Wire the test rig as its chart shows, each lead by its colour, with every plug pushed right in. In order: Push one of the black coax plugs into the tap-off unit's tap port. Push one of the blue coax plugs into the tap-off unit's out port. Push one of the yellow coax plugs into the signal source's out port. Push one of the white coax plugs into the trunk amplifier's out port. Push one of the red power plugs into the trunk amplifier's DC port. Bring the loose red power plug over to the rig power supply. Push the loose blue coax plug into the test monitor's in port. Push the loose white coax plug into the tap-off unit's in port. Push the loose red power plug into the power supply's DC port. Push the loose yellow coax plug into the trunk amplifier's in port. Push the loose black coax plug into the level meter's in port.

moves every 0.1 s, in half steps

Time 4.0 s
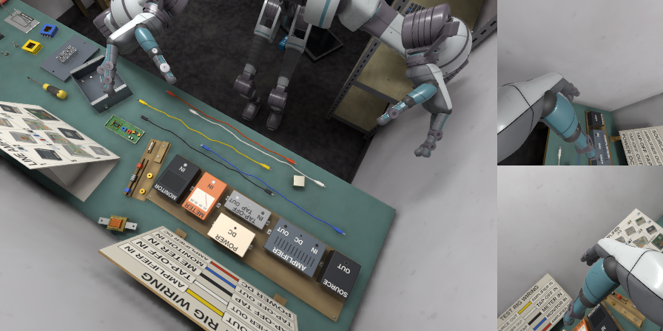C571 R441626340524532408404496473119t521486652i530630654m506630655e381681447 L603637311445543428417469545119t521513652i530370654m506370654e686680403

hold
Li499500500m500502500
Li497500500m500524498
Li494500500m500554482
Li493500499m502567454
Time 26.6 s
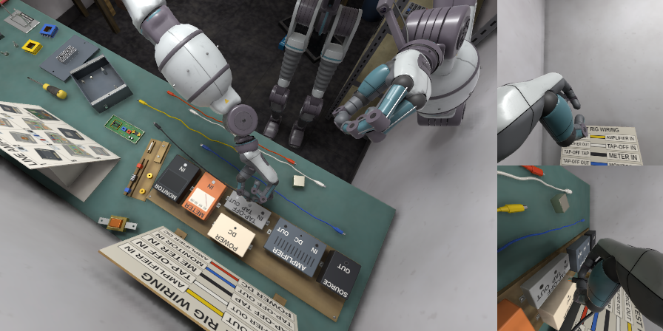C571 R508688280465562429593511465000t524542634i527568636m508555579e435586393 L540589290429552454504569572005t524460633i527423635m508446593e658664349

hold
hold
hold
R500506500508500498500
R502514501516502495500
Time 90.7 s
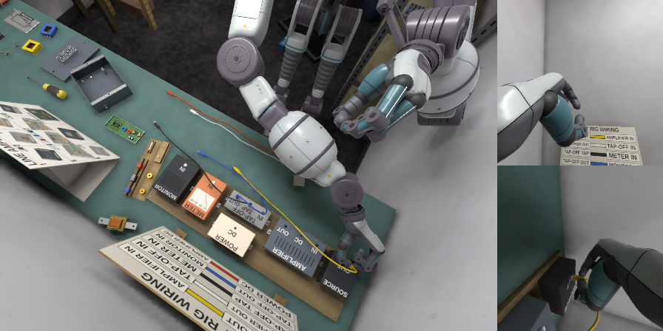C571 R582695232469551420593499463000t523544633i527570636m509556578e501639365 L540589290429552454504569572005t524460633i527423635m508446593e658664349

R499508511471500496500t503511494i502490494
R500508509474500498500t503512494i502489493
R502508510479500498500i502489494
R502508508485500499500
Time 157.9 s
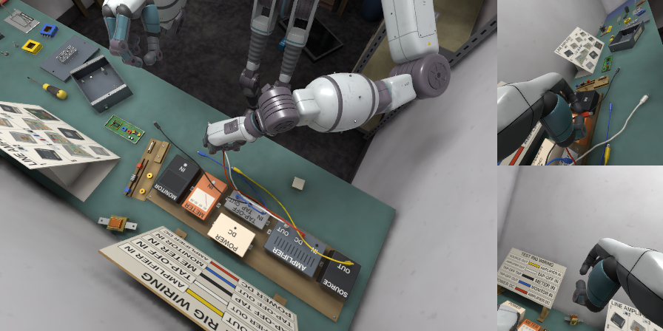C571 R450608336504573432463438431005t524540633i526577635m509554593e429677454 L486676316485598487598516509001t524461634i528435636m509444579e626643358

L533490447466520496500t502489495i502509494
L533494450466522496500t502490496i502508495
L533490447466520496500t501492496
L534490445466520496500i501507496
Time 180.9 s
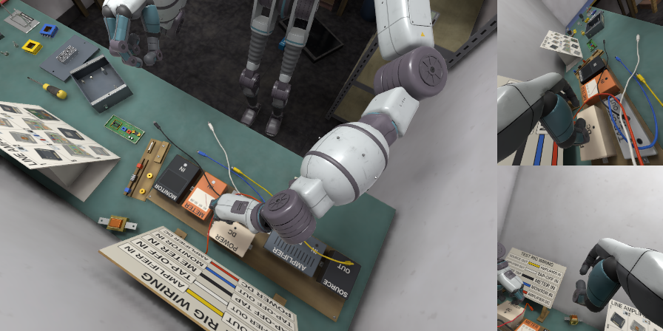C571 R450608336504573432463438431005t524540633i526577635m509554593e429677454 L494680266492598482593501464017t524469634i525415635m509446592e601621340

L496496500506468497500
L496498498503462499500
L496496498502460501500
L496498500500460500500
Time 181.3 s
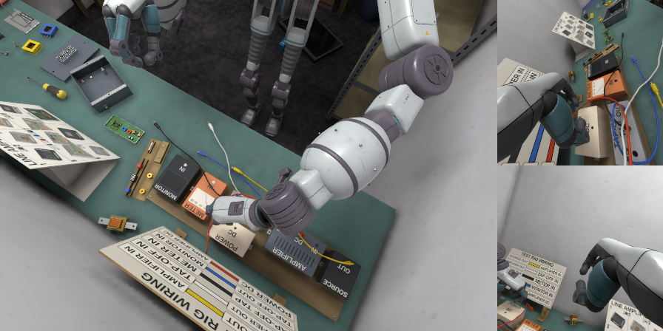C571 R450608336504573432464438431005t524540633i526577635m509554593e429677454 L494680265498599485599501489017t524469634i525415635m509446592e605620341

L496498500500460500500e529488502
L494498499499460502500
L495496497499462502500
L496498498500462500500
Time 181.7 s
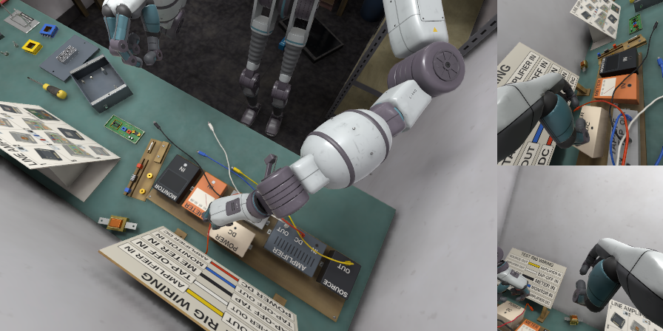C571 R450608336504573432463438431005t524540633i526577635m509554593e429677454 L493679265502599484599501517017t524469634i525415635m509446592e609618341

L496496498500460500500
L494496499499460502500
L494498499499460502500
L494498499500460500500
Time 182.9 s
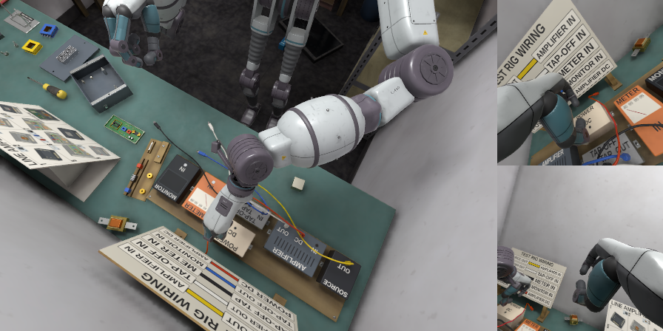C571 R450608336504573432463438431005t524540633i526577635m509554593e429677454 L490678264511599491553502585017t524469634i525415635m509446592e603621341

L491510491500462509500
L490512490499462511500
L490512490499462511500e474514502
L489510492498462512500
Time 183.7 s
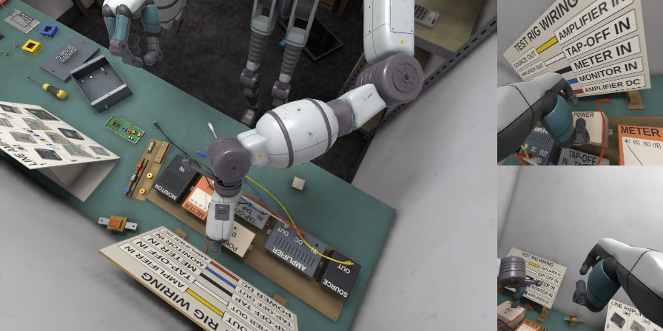C571 R450608336504573432463438431005t524540633i526577635m509554593e429677454 L486682260498600492501508600017t524469634i525415635m509446592e592628343

L489512492499462511500
L490512490498462512500e463512505
L490514493498462512500e463510505
L490512490498462512500
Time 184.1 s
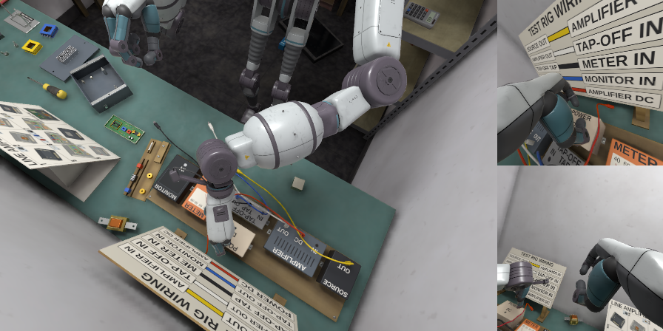C571 R450608336504573432463438431005t524540633i526577635m509554593e429677454 L483685258492599490474508596017t524469634i525415635m509446592e584631344

L489512492498464512500
L489512492499464511500
L489510492499462511500
L489512492498462512500
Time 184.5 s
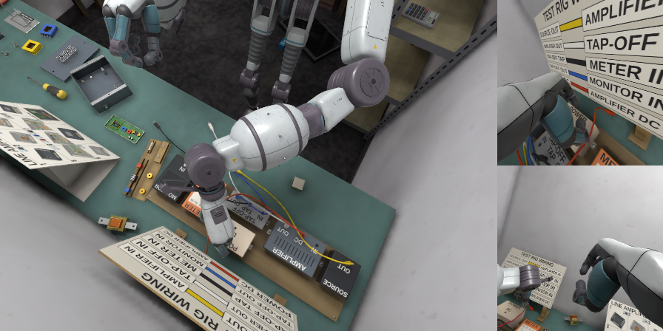C571 R450608336504573432463438431005t524540633i526577635m509554593e429677454 L481687256486598486449505586017t524469634i525415635m509446592e575634346

L490514493498462512500
L492512494497466510500
L490508493498472508500e461498504
L494506494499480506500e471494503
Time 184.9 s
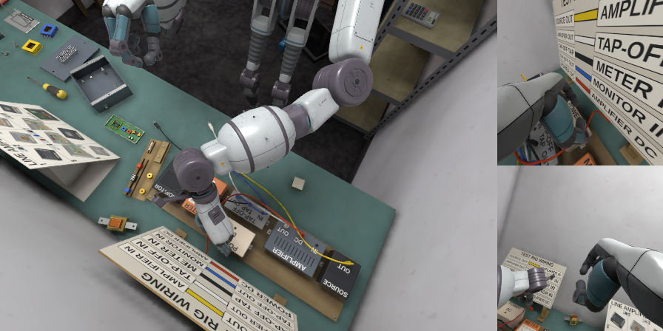C571 R450608336504573432463438431005t524540633i526577635m509554593e429677454 L479689254482597481432502573017t524469634i525415635m509446592e566636347

L495504497500486504500e480496503
hold
hold
hold
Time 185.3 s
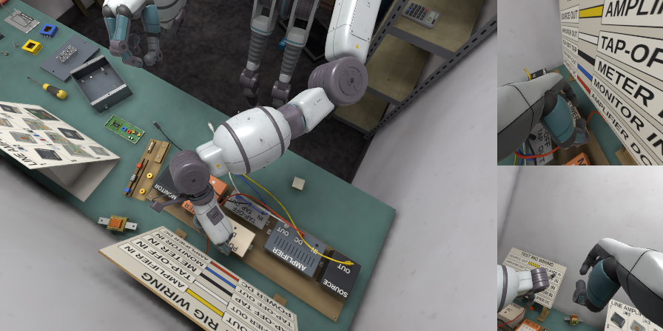C571 R450608336504573432463438431005t524540633i526577635m509554593e429677454 L478690254481596480426500567017t524469634i525415635m509446592e564635348

hold
hold
L496508495
L491516491
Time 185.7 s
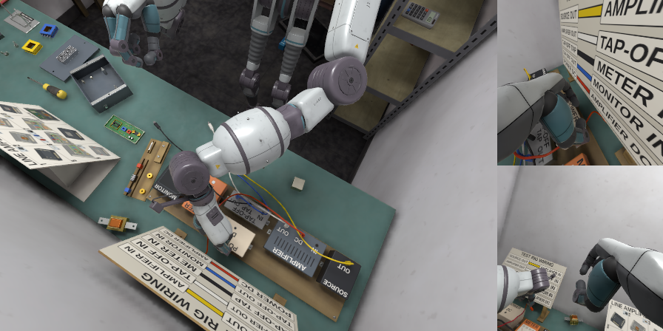C571 R450608336504573432463438431005t524540633i526577635m509554593e429677454 L478690253481596480426500567017t524469634i525415635m509446592e563635348

L484528487
L482534483
L481536485
L488534489
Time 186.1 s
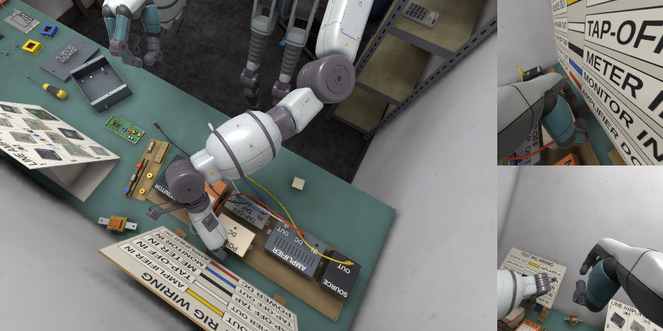C571 R450608336504573432463438431005t524540633i526577635m509554593e429677454 L474697250482596480426500567017t524469634i525415635m509446592e556635349

L495532497
L500530500
L502524501
L500516500
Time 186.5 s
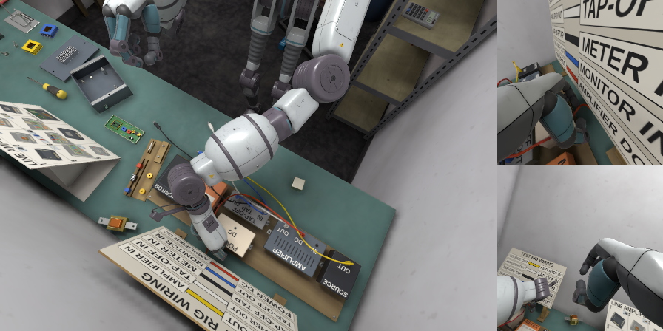C571 R450608336504573432463438431005t524540633i526577635m509554593e429677454 L474702250481596480426500567017t524469634i525415635m509446592e553636351

L498508499
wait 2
Lm500500501
hold
Lt500496500i501503500
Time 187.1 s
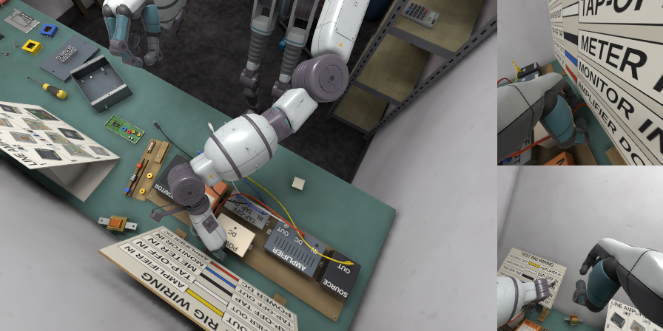C571 R450608336504573432463438431005t524540633i526577635m509554593e429677454 L474703250482596480426500567017t524469634i525415635m509446593e553636351

Lt500495500i501505500
hold
Li500505500
Li500505500
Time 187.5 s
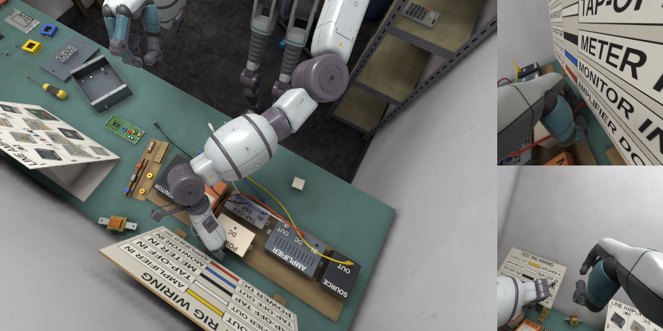C571 R450608336504573432463438431005t524540633i526577635m509554593e429677454 L474703250482596480426500567009t524464634i526421635m509446593e553636351

Lt499499499i500505500
Lt500498499i501505500
Lt500497500i501505500
Lt500497500i500505500
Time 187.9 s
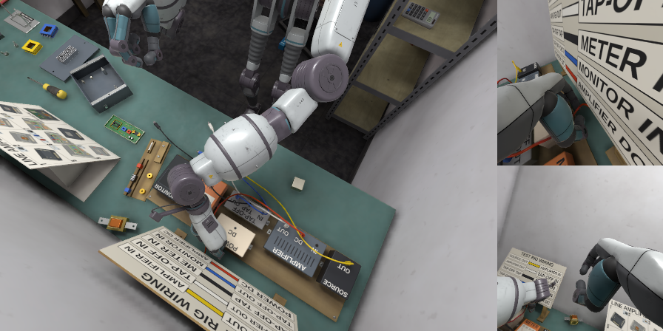C571 R450608336504573432463438431005t524540633i526577635m509554593e429677454 L474703250482596480426500567004t524461633i527428635m509446593e553636351

Lt500496500i500505500
Lt500496500i500505500
Lt500496500i501505500
Lt500496500i501505500
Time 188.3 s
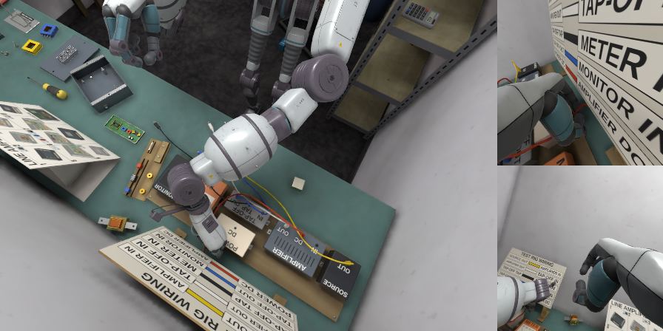C571 R450608336504573432463438431005t524540633i526577635m509554593e429677454 L474703250482596480426500567000t524457633i528433635m509446593e553636351

Lt500496500i501505499
Lt500496500i500504499
Lt500495500i500503499
Lt500495500
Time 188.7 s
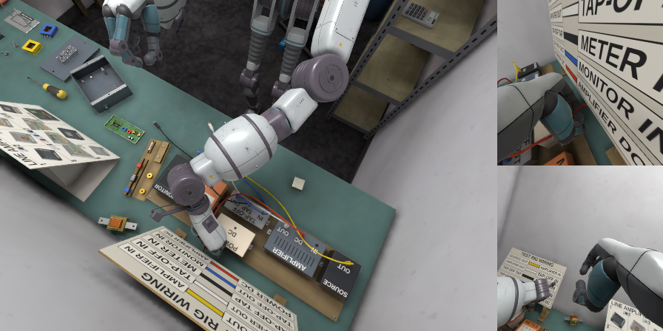C571 R450608336504573432463438431005t524540633i526577635m509554593e429677454 L474703250482596480426500567000t524453634i528437635m509446593e553636351

Lt500495500
Lt500494499
hold
Lt501494499
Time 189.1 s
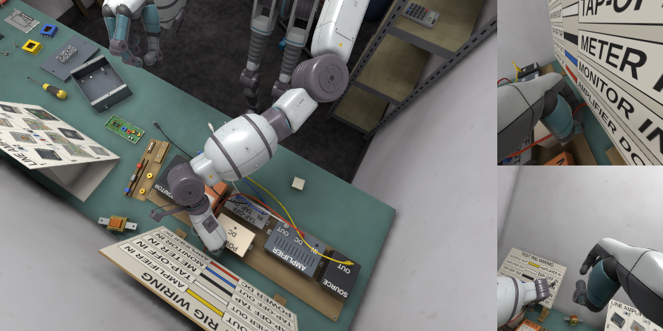C571 R450608336504573432463438431005t524540633i526577635m509554593e429677454 L474703250482596480426500567000t523451634i528436636m509446593e553636351

Lt501494499
Lt501495497i501505497m500500498
Lt502490494i502510494m500500496
Lt503486491i503514491
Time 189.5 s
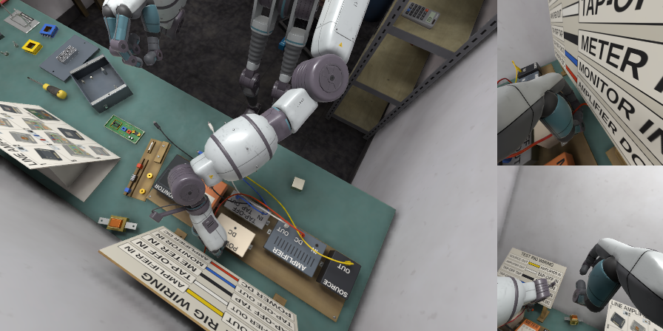C571 R450608336504573432463438431005t524540633i526577635m509554593e429677454 L474703249482596480426500567000t523450634i528436636m509446591e553636351

Lm500500496
L499502502m500500496
Lm500500496
L500502500500498500500m500500496
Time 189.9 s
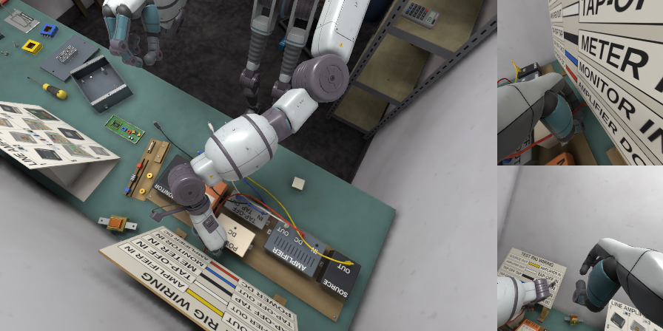C571 R450608336504573432463438431005t524540633i526577635m509554593e429677454 L474703250482596480426500567000t523449634i528436635m508445587e553636351

Lm500500496
Lm500500496
L499502502m500500496
Lm501500496
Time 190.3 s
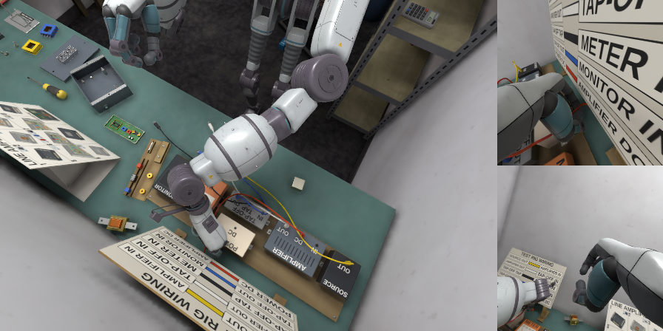C571 R450608336504573432463438431005t524540633i526577635m509554593e429677454 L474703250482596480426500567000t523449634i528436635m508445582e552636351

L499496502
L502490501m500499497
L502480501
L504470502t502490494i502510494
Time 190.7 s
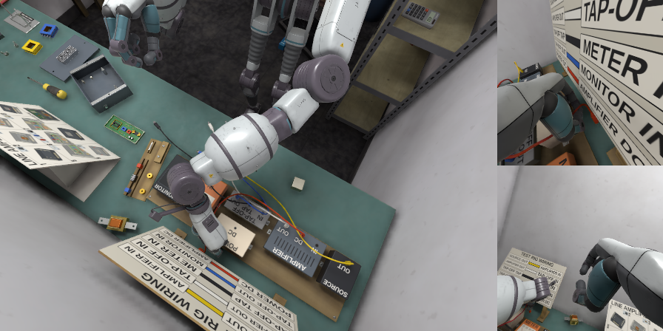C571 R450608336504573432463438431005t524540633i526577635m509554593e429677454 L474700250482596480425500567000t523449634i528436635m509444579e554636351

L502460505t502492495i501508495e521490486
L503456506500502500500t502490495i501509495e525488486
L503452506500504500500t502489494i502510494e527488487
L503446506499506502500t502490495e529488488
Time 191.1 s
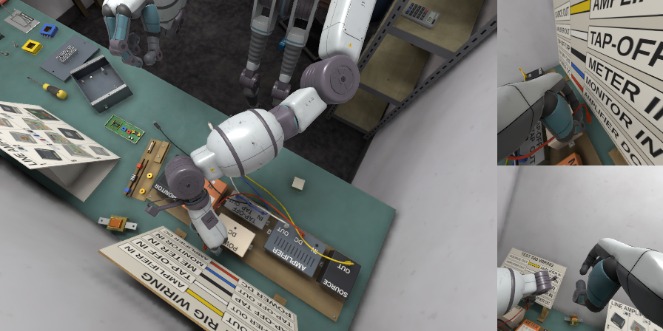C571 R450608336504573432464438431005t524540633i526577635m509554593e429677454 L474691251481596479427500568000t523450634i528436635m508444578e558634349

L505442507500508500500t502493497i501506497e533488486
L506442510500508500500e534490487
L505438512500510500500t502492496i501507496e534488487
L505440512499510502500t502491495i502508495e533486488
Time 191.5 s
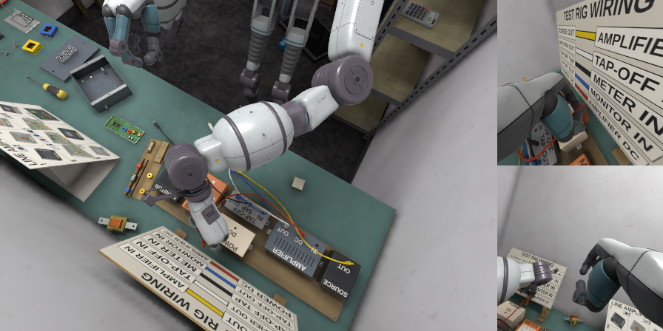C571 R450608336504573432464438431005t524540633i526577635m509554593e429677454 L476679253480596480431501572000t523450634i528436636m508444578e565632346

L504444509501510503500t502490494i502510494e529486488
L504454509502510501500t502491495i502508495e524488490
L502466505t502490495i501509495e515490492
L501476503500504500500t503489494i502510494
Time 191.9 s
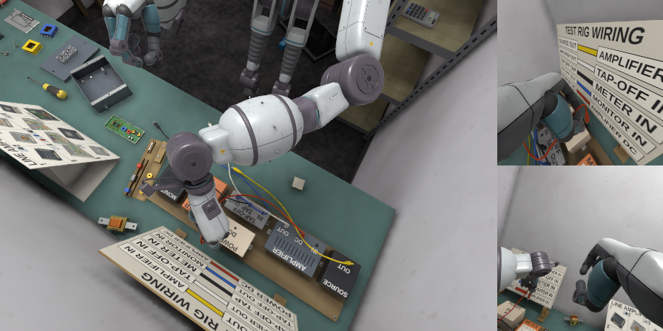C571 R450608336504573432464438431005t524540633i526577635m509554593e429677454 L476671255478596481435500576000t523450634i528436635m508444578e570630344

Lt503488493i502511493
Lt503486492i502513492
hold
Lt502488494i500511494
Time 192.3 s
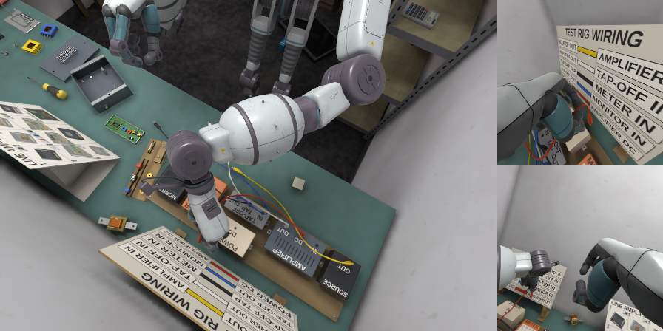C571 R450608336504573432463438431005t524540633i526577635m509554593e429677454 L476669255478596481435500576000t523449633i530437635m508444578e571629344

Lt502492496i499507496
Lt502494497i499506497
hold
Lt502492496i501507496
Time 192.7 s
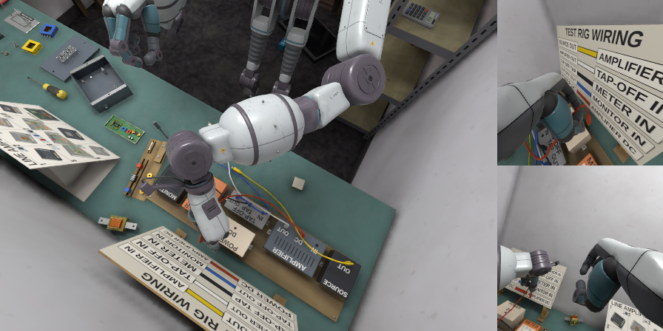C571 R450608336504573432463438431005t524540633i526577635m509554593e429677454 L476669255478596481435500576000t523450634i528436635m508444578e571629344

Lt502491495i501508495
Lt502490495i501509495
Lt503488494i502510494
Lt503487493i502511493
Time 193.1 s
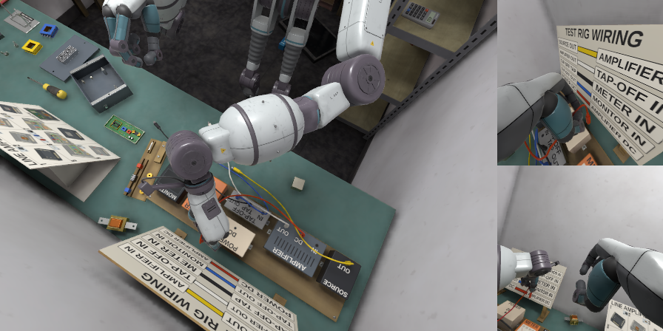C571 R450608336504573432463438431005t524540633i526577635m509554593e429677454 L476669255478596481435500576000t523450634i528436635m508444578e571629344

Lt504486492i503512492
Lt503488494i501511494
Lt502492496i500507496
Lt503491496i501508496
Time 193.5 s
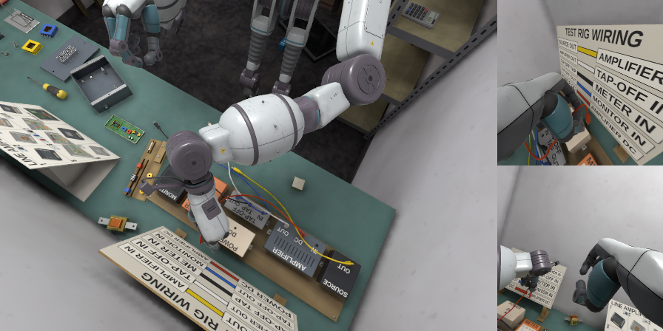C571 R450608336504573432463438431005t524540633i526577635m509554593e429677454 L476670255478596481435500576000t523450634i529436635m508444578e571629344

Lt503492496i501507496
Lt502493497i501506497
Lt502492496i501507496
Lt503491495i501508495
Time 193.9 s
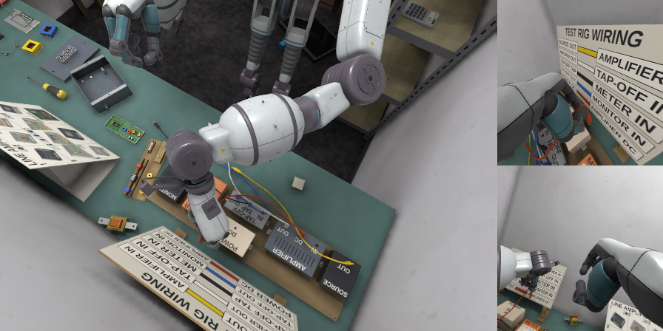C571 R450608336504573432463438431005t524540633i526577635m509554593e429677454 L476670255478596481435500576000t522450634i528436635m508444578e571629344

Lt503490494i502510494
Lt503488494i502511494
Lt502490495i500509495
Lt502493497i499506497
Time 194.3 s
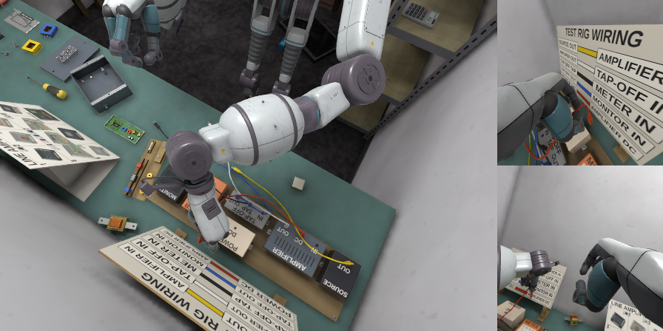C571 R450608336504573432463438431005t524540633i526577635m509554593e429677454 L476670255478596481435500576000t522450634i528437635m508444578e571629344

hold
Lt503492496i501507496
Lt502493496i500506496
L501496507500504500500t503493496
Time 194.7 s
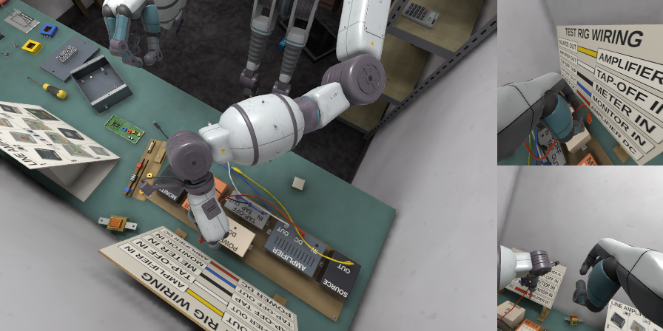C571 R450608336504573432463438431005t524540633i526577635m509554593e429677454 L476669255478596481436500576000t522450634i528436635m508444578e571629344

L500492516499508502500t503491495i502508495
L504484531499516502500t503490495i502509495
L505478546499524502500t503489494i502510494
L507470560499532502500t503488493i501511493
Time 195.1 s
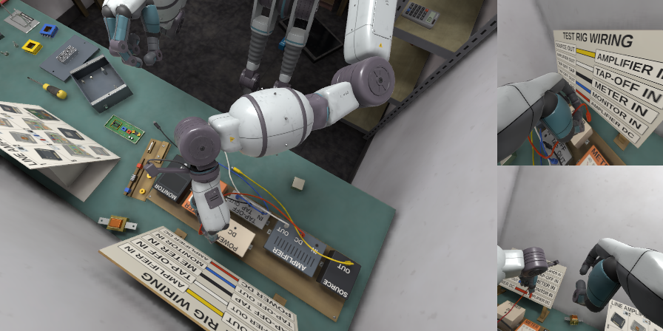C571 R450608336504573432463438431005t524540633i526577635m509554593e429677454 L477666262475595483446500584000t522450633i529437635m508444578e578631344

L505468571499536502500t503486493i501512493e575504499
L505466575501540503500t504487493i501512493e577500500
L506468578501540503500e575498504
L511480578501540503500e575504508
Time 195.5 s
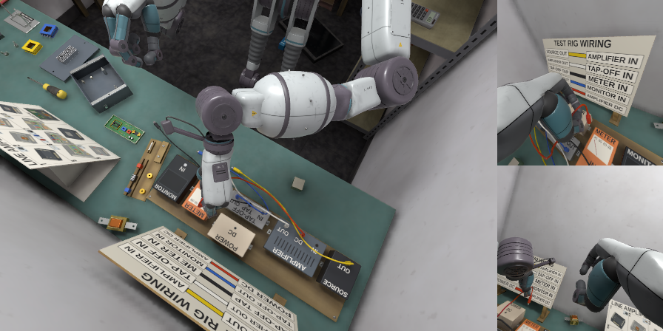C571 R450608336504573432464438431005t524540633i526577635m509554593e429677454 L477659278470595490470501595000t521449633i528437635m508444578e593632344

L513492582501538503500e576508511
L518506585503538504500e578512514
L522514586502538505500e580512520
L524520587502538505500e578512523
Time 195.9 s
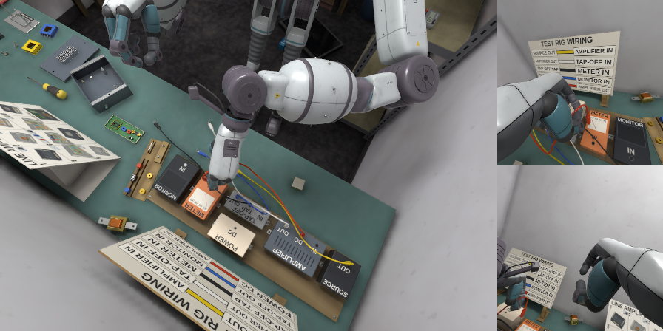C571 R450608336504573432464438431005t524540633i526577635m509554593e429677454 L481660295466594498496501600000t521449633i528437635m508444578e608634347

L523524589503536504500e575510524
L524526587503536504500
L524528587503536504500
L526532579503536504500
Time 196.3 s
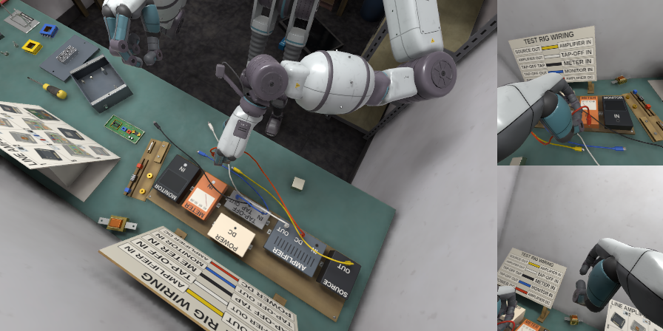C571 R450608336504573432463438431005t524540633i526577635m509554593e429677454 L486665314465593507520501598000t521449633i528437635m508444578e623636352

L527540573503536504500e569500528
L529550561504536505500e567496527
L531558553504534505500e564496529
L531564548504534505500e559498529
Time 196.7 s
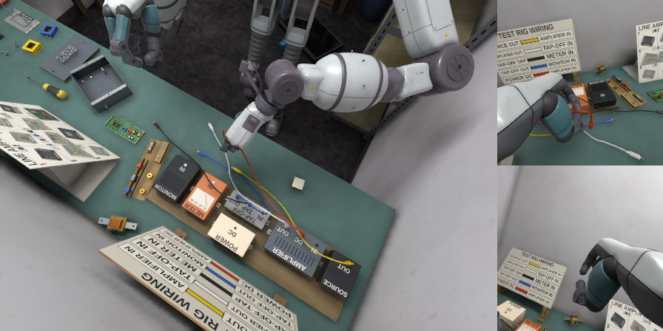C571 R450608336504573432463438431005t524540633i526577635m509554593e429677454 L491674325465592515541500591000t521449633i528437635m508444578e635636358

L530566545503534504500e555496529
L530568541503532504500e548496525
L530564537504528505500e541494522
L528562528503524504500
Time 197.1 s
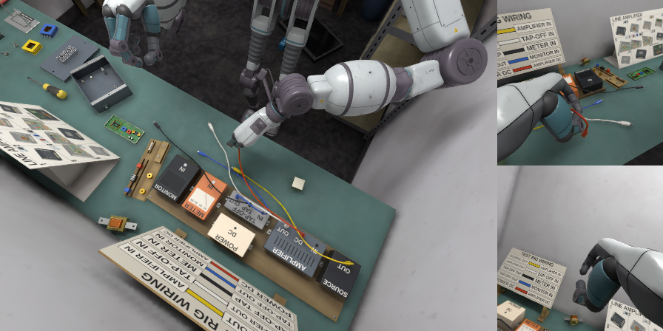C571 R450608336504573432463438431005t524540633i526577635m509554593e429677454 L497688335467591525561500579000t521449633i528437635m508444578e645635363

L521558520503518504500
L518554509502510501500
L513550500502504501500
L511546497
